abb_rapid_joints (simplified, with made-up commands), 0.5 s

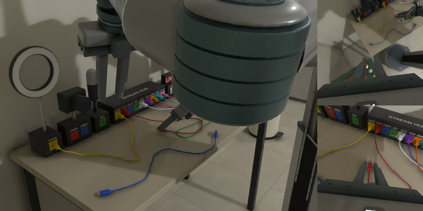R joints -3 52 -58 120 -20 -76 100, 389 -365 782, 60 -29 -75, -44 -90 0, 28. L joints 80 56 -75 129 87 -79 10, 507 194 1161, 16 -30 -94, -89 -46 0, 28. Torso joints 875. Base. Camera 397 848 1425, 1 -91 -41, -100 -1 0
T_ROB_R: MoveAbsJ [-2.5,52.0,-58.0,119.8,-19.8,-76.0,100.0], v10, fine, tool0;
T_ROB_R: g_MoveTo 27.8;
T_ROB_L: MoveAbsJ [80.1,56.4,-74.6,129.4,86.9,-79.2,9.6], v10, fine, tool0;
T_ROB_L: g_MoveTo 28.4;
Set_torso [874.8];
Set_base [0.0,0.0,0.0];

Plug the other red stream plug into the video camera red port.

T_ROB_R: MoveAbsJ [-2.5,51.7,-58.1,119.1,-19.9,-75.6,100.2], v10, fine, tool0;
T_ROB_R: g_MoveTo 0.0;
